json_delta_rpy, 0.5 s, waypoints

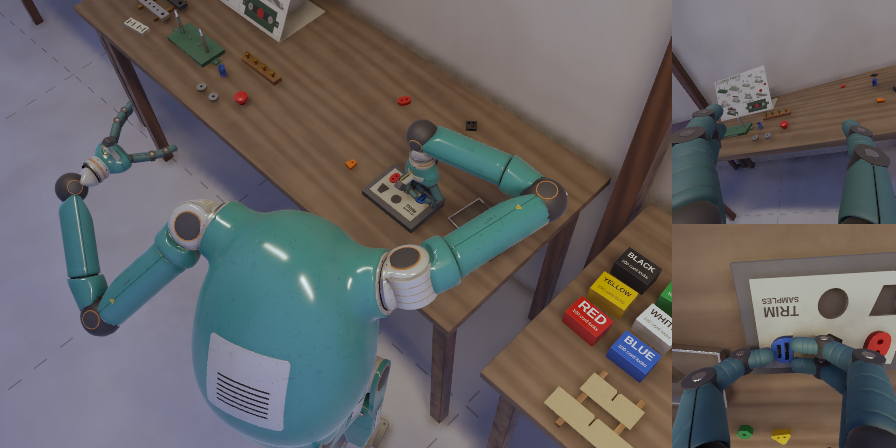R 425 -143 26, -1 -1 -100, 40 92 -1, 17, tips 0 -19 131, 12 14 131, -12 14 130. L 262 499 221, 96 -27 -7, -27 -89 -36, 126, tips 0 75 145, 12 -74 147, -12 -74 147. Base. Camera -547 -493 1445, 48 30 -82, 41 -91 -10

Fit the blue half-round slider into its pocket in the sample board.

{"right": {"position": {"x": -0.7, "y": -0.2, "z": 3.1}, "rotation": {"roll": 0.1, "pitch": 0.0, "yaw": 0.2}, "grip": 0.16, "thumb": {"thumb_x": 0.0, "thumb_y": -2.5, "thumb_z": 0.0}, "index": {"index_x": 0.0, "index_y": 2.6, "index_z": 0.2}, "middle": {"middle_x": 0.0, "middle_y": 2.6, "middle_z": 0.2}}, "left": {"position": {"x": 0.2, "y": -0.2, "z": 0.0}}, "base": {"forward": -0.1, "left": -0.1, "turn_left": 0.0}}
